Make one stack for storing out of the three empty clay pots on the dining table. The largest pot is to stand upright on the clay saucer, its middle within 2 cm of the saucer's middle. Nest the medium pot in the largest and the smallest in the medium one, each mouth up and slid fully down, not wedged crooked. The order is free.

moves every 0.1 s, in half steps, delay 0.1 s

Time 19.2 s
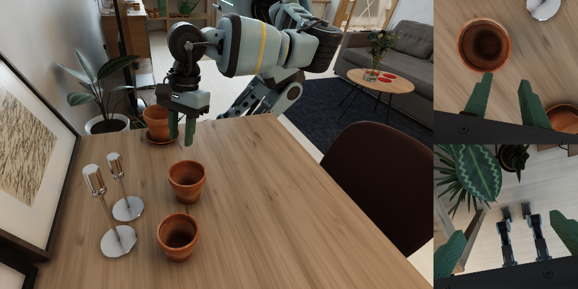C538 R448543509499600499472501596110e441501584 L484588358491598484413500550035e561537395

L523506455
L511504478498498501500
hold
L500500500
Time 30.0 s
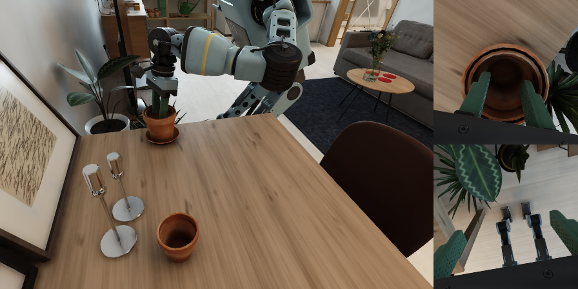C538 R448543509499600499472501596110e441501584 L458599412484598488440500580041e541552397

L503474501
L505454497498500501500
L517450470497498502500
L527458437496496505500
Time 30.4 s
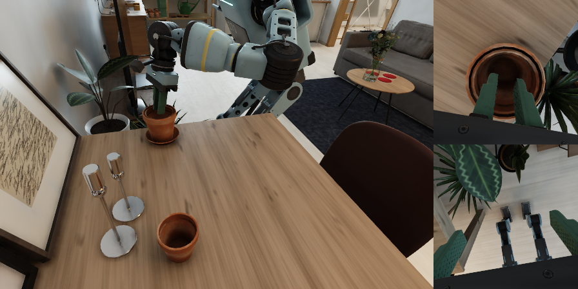C538 R448543509499600499472501596110e441501584 L458594411483598487440500580022e541550397

L534474410493496508500
L536492397490494510500
L538500392490494510500
L536502393491494512500
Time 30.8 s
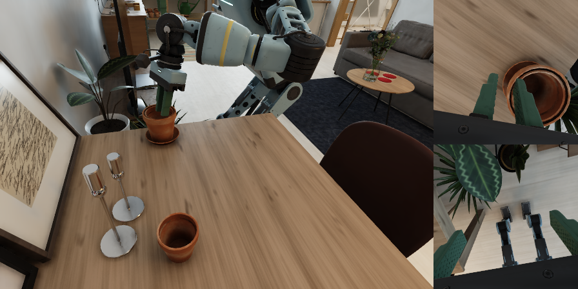C538 R448543509499600499472501596110e441501584 L465589394479596481437501578022e553543395

L535502391491494512500
L536504393491492512500
L535504391488492511500
L535506391488494511500
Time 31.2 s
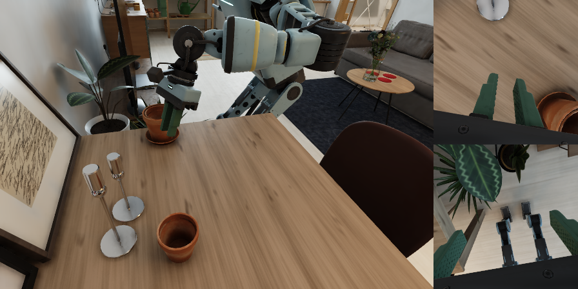C538 R448543509499600499472501596110e441501584 L472589371472592474434501575022e565536395

L535506391491494512500
L535506391491494512500
L536506393488492511500
L533508392488492511500
